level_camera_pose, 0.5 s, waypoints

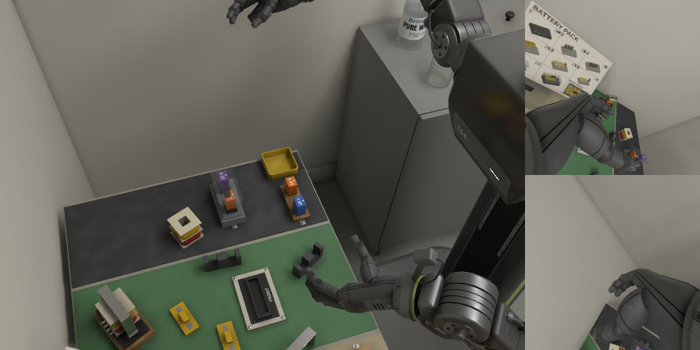R -39 621 869, -62 30 -73, -67 29 69, 56, tips 13 4 105, 20 72 105, 5 74 105, -8 34 56, -18 32 50. L 101 717 407, -41 25 88, 81 -34 48, 72, tips 13 3 105, 18 -80 106, 3 -82 105, -10 -82 102, -24 -83 89. Base. Camera 1048, -1 78 62, 100 1 0
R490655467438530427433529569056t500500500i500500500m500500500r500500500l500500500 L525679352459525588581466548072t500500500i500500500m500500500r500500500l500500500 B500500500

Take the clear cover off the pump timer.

R492680476471546416418534546035t500511500i500492500m500489500 L508693381471548583578461549042t500484499i500507500m500506500r500502500l500502501
